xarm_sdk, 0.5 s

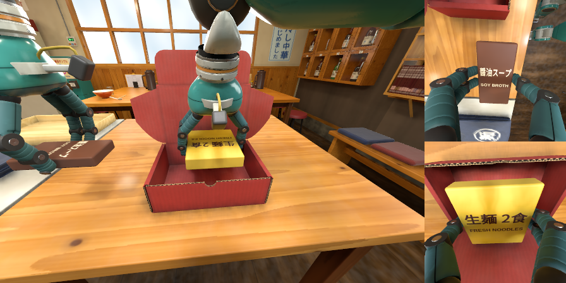R 467 -56 109, 27 -1 -96, 5 100 1, 105, tips 0 -60 147, 12 62 147, -12 61 148. L 425 191 145, 1 0 -100, -100 6 -1, 53, tips 0 35 145, 12 -35 146, -12 -35 146. Base. Head -9 29. Camera 199 -13 265, 87 -13 -48, -15 -99 0
right.set_servo_cartesian([467.4, -55.5, 109.1, 179.6, 15.9, 177.2])
right.set_gripper_position(705)
right.move_thumb(0.0, -60.1, 146.9)
right.move_index(11.5, 61.9, 147.0)
right.move_middle(-11.5, 61.3, 147.5)
left.set_servo_cartesian([424.9, 190.5, 144.9, -179.6, 0.2, -93.6])
left.set_gripper_position(360)
left.move_thumb(0.0, 35.4, 145.4)
left.move_index(11.5, -35.1, 146.3)
left.move_middle(-11.5, -35.1, 146.2)
base.move(0.0, 0.0, 0.0)
head.move(-8.7, 28.5)

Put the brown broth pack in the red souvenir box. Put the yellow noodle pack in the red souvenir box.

right.set_servo_cartesian([470.5, -48.6, 83.1, 179.3, 16.0, 177.2])
right.set_gripper_position(603)
right.move_thumb(0.0, -40.3, 147.9)
right.move_index(11.5, 49.8, 148.9)
right.move_middle(-11.5, 40.8, 149.5)
left.set_servo_cartesian([424.5, 190.1, 145.6, -179.6, 0.2, -93.6])
left.set_gripper_position(257)
left.move_thumb(0.0, 24.5, 143.7)
left.move_index(11.5, -27.0, 145.2)
left.move_middle(-11.5, -27.5, 145.2)
